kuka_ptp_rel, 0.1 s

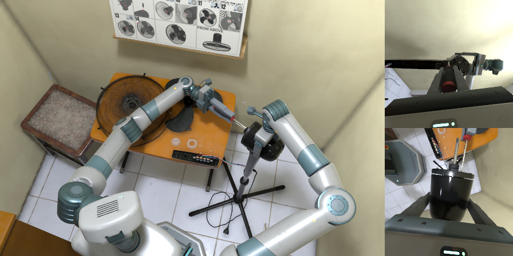R joints 105 38 -97 97 -79 92 -18, 625 -213 983, 1 -3 -100, 97 -23 1, 108. L joints 56 15 -46 51 -43 81 -168, 699 -29 925, -23 -97 6, 20 2 98, 30. Torso joints 626. Base. Camera 29 -257 2259, 37 23 -90, 48 -88 -3

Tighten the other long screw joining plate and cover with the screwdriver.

R: GRIP(97.7)
L: PTP_REL {A1 0.54, A2 0.32, A3 -1.70, A4 -0.22, A5 1.63, A6 -0.41, A7 11.01}
L: GRIP(0.2)
